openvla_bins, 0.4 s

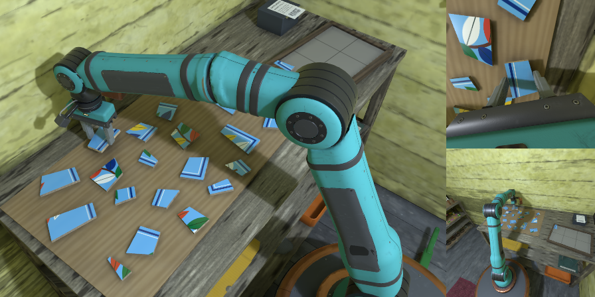R -330 -32 1094, 0 65 76, -94 -26 22, 52. Camera 856, 0 -65 -76

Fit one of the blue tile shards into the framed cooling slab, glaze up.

134 119 124 128 121 122 109
